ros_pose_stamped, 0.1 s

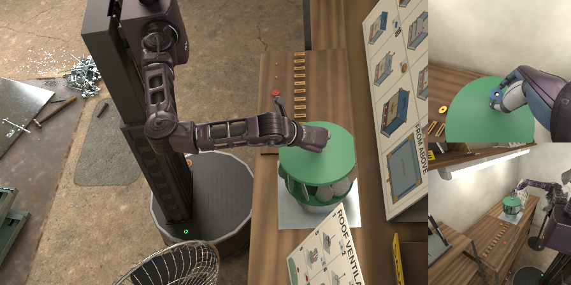R 480 -441 273, 14 48 -86, 96 -28 -1, 13, tips 13 21 104, 12 56 105, 6 37 54, -8 36 48, -18 35 44. Base. Camera 379 -1284 1356, -13 62 -77, 98 -2 -18
pose: {position: {x: 0.4800, y: -0.4413, z: 0.2729}, orientation: {x: -0.774, y: -0.578, z: -0.207, w: 0.159}}
gripper: {position: 0.0129}
thumb: {thumb_x: 0.0125, thumb_y: 0.0211, thumb_z: 0.1043}
index: {index_x: 0.0124, index_y: 0.0557, index_z: 0.1052}
middle: {middle_x: 0.0058, middle_y: 0.0374, middle_z: 0.0539}
ring: {ring_x: -0.0083, ring_y: 0.0359, ring_z: 0.0483}
little: {little_x: -0.0179, little_y: 0.0347, little_z: 0.0439}
base: {forward: 0.0000, left: 0.0000, turn_left: 0.000}

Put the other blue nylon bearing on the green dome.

pose: {position: {x: 0.4798, y: -0.4414, z: 0.2628}, orientation: {x: -0.774, y: -0.578, z: -0.207, w: 0.159}}
gripper: {position: 0.0000}
thumb: {thumb_x: 0.0126, thumb_y: 0.0287, thumb_z: 0.1025}
index: {index_x: 0.0135, index_y: 0.0483, index_z: 0.1033}
middle: {middle_x: 0.0057, middle_y: 0.0381, middle_z: 0.0538}
little: {little_x: -0.0176, little_y: 0.0347, little_z: 0.0440}
